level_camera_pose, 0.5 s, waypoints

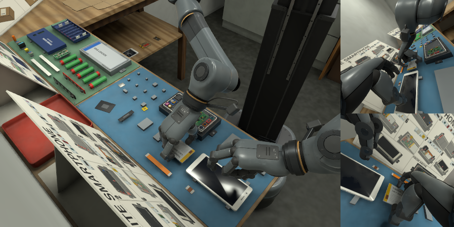R 19 595 409, 1 100 -1, -80 0 -60, 29, tips 17 15 108, 27 77 109, 6 43 75, -13 40 67. L 134 530 312, -33 94 8, 91 34 -23, 60, tips 17 -8 124, 27 -84 125, 6 -85 124, -13 -41 67. Camera 604, 0 74 67, 100 1 0
R505649352501600499420500440029t500500500i500500500m500500500r500500500 L533633328467594508591534477060t500500500i500500500m500500500r500500500

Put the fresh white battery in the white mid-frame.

R505647352501600500420500440012t500504500i500497500m500500496r500500496 Lt500501500
